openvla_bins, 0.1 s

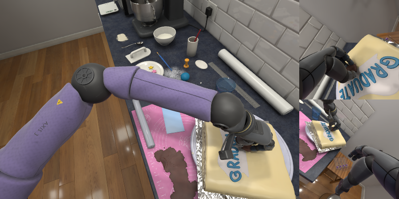R 78 289 203, 11 59 80, 94 -32 11, 83, tips 17 -11 104, 26 92 107, 7 92 107. L 277 126 436, 18 50 85, -98 -2 22, 14, tips 17 -25 106, 26 -54 106, 7 -54 106. Camera 566, -11 -59 -80

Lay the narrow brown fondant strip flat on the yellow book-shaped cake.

128 128 128 128 128 128 255 128 128 128 128 128 128 128 128 128 128 131 129 127 128 128 39 128 128 128 128 128 128 128 128 128
